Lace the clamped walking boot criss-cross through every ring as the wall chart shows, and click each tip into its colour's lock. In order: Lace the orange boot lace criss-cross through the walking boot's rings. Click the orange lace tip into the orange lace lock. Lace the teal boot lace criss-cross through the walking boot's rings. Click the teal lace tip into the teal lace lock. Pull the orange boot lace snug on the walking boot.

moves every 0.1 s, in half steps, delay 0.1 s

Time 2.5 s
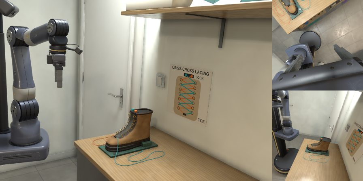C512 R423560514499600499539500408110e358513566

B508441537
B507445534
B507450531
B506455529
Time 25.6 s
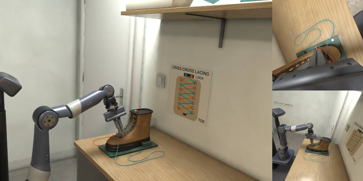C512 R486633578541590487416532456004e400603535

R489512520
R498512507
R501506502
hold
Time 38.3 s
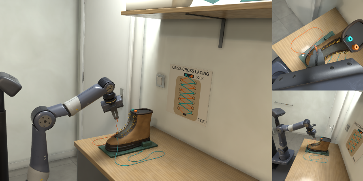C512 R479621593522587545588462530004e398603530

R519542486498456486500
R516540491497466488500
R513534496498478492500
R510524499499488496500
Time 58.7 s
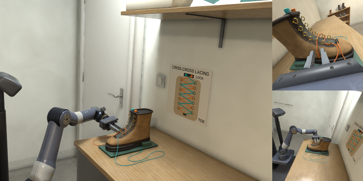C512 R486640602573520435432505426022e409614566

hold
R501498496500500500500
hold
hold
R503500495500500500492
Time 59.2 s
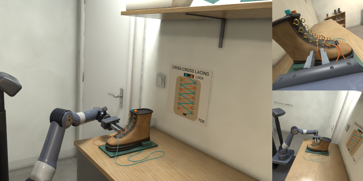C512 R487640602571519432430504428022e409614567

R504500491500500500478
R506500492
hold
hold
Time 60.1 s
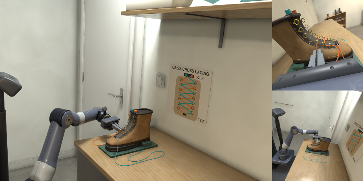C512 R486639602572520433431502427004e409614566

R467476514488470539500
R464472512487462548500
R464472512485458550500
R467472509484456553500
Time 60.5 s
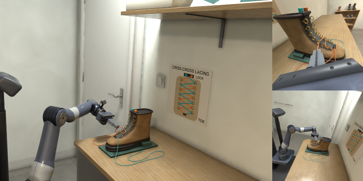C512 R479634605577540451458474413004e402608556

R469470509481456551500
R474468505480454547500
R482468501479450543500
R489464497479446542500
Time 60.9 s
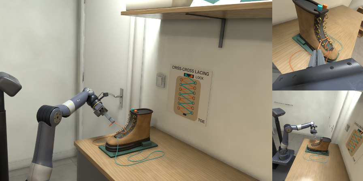C512 R473628607573560467497455411004e399606550

R494464493479446537500
R497464490479444535500
R499464488478442531500
R502466487480440524500
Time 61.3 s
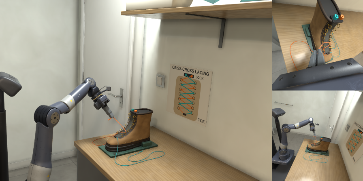C512 R472620605562577488551448432004e399604543

R508468485484438517500
R513470482486434508500
R517474479488432501500
R518478476491432496500
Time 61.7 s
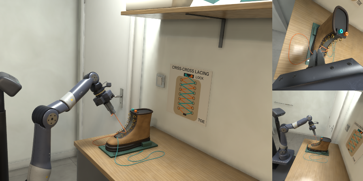C512 R474614602557582505578448466004e398603539

R522486475494430493500
R524498476499430488500
R527512480504434484500
R528528482507436479500
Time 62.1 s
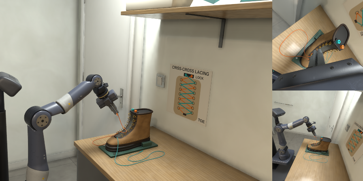C512 R480613597552578535579441515004e391602527

R530540483510436476500
R530544487512442478500
R531542491511452480500
R528538496510464483500
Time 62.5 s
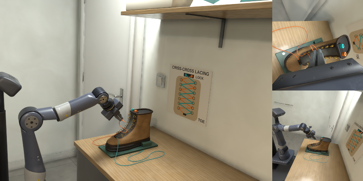C512 R485622594544568559559429538004e386602524

R523530502507476490500
R518522505503486495500
R512514507
hold
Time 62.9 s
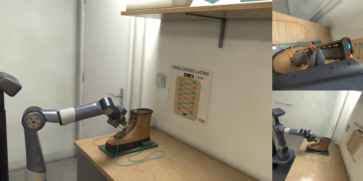C512 R491628595538563568547424544004e390602526

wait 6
R500500500
hold
hold
hold
R504504501500504500500
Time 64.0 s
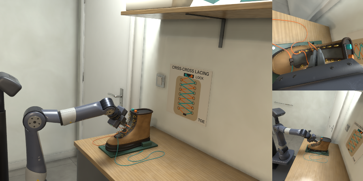C512 R491628595538563568547424544004e390602526

R508506500500506500500
R510504497
R509502493502498499500
R508500491502496501500
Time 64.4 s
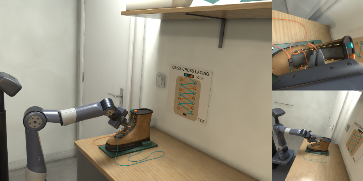C512 R492629595540563567548424543004e391602527

R508500491
R505500496502498501500
hold
R499500498500500500500
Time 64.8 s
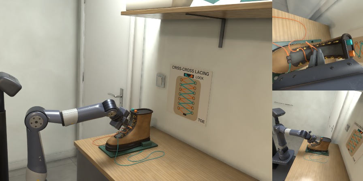C512 R494629594538562569548423542004e392602527

hold
hold
hold
R508504498494514495500
R514506498489528491500
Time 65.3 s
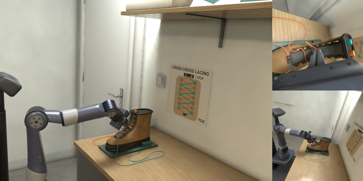C512 R493629594538562569548424543004e392602527

R513504496489532491500
R512502492492528494500
R509502493497516497500
R505500494500508500510
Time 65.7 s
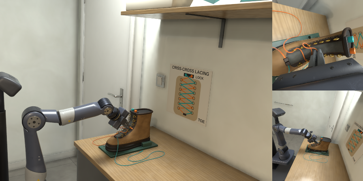C512 R497631593556564553553423537004e389602526

hold
hold
R500500500
R500498500
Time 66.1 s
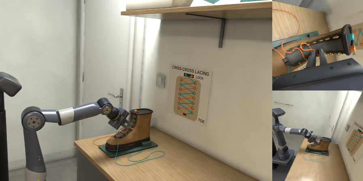C512 R497631592557564552554424536014e389602526

R494492493
R490486486
R491484476502498499500
R497486470502496501506
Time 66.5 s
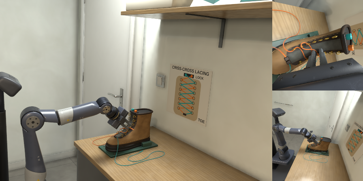C512 R496629591556564552554424536014e387602525

R508494469503494503500
R515500473505494503500
R512504482
hold
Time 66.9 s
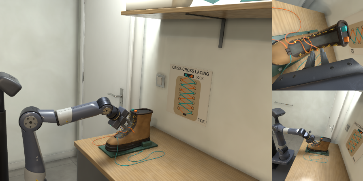C512 R497628585553563556554423536020e387602525

R500500500
hold
hold
R504504499508494512495
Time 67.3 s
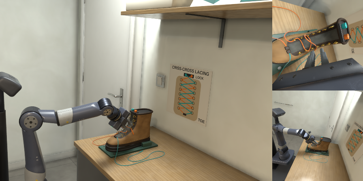C512 R497628584553563556554423535020e387602525

R508510500516488527500
R515516500523484537500
R515518500529482544500
R515518500530480546500
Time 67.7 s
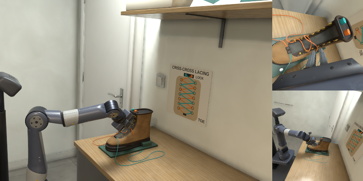C512 R499630584537564567564430532015e396602527

R513516502527480544500
R510516505526482538500
R505514511523484535500
R500508515516488527500
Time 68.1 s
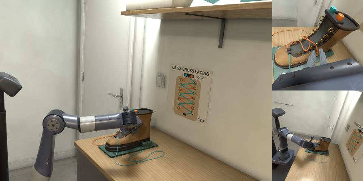C512 R502634585506555583580447529015e415606528

R499506513512492519485
R498504507507496510500
hold
hold
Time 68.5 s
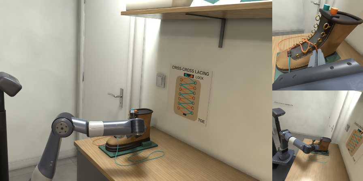C512 R502636587493547588585457530004e423608529

hold
hold
hold
hold
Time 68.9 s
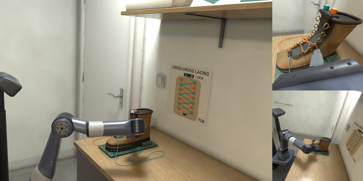C512 R502636587493547588586457530000e423608529

R499500502500500500520
hold
hold
hold
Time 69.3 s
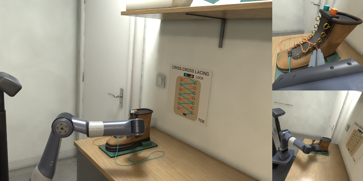C512 R502635587493546588586458530007e423608529

hold
hold
R499498496
R500496492
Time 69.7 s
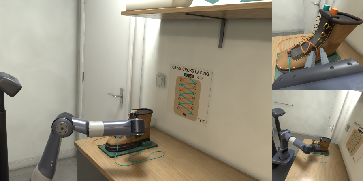C512 R502636587493547588586457530020e423608529

R499492488496502495500
R498488486492506486500
R494484487485510475500
R490484493477514465500
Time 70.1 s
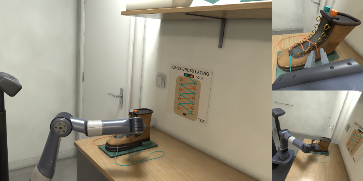C512 R502634585499551586583453529020e417607528

R489484497473518458500
R487484499473520456500
R487484498473520456500
R489486497473520456500
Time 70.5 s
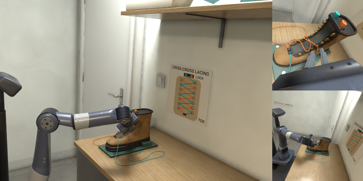C512 R500631584524562575571437530020e403603528

R491486496476518461500
R491490498481512470500
R496494499489508482500
hold
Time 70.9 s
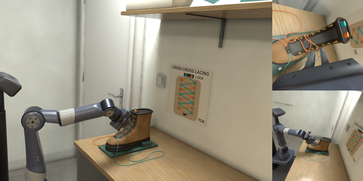C512 R498628584550563559555424535020e388602526

hold
R500500500
hold
R504504501505496509504
R511512501515488523500
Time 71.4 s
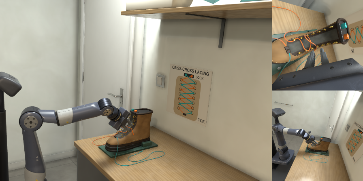C512 R498628584553563557553423535020e387602525

R516518499525480536500
R519520501532476545500
R518518503532474547500
R514518506531476543500
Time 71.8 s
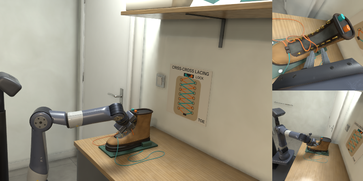C512 R501632584524561575570435530024e407604528

R510516512527480536500
R503510516518486526500
R498506513511492516476
hold
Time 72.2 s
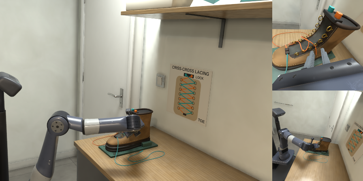C512 R503635587501551586580447530024e418607529

hold
hold
hold
hold
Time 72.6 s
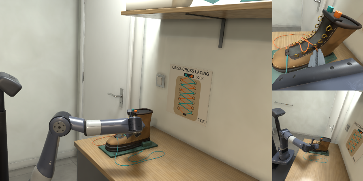C512 R503635588499549587580449530004e420607529

hold
hold
R502502493505502511500
R502506485509506523500
R499512475513510532500
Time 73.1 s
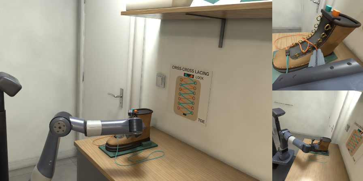C512 R503636587497547588584453528003e420608529

R496516472515514539500
R495520476515514539500
R495520483514510533500
R498518492509506523500
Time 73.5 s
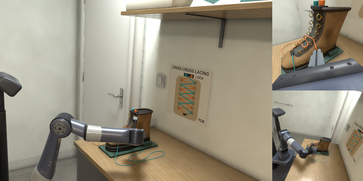C512 R502640581495534594597478513003e422608526

R501514502503504512525
R499508504502502506500
hold
hold
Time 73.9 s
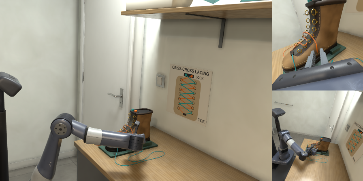C512 R502642582494531595598483511027e423608526

hold
hold
R500498500
R501492502
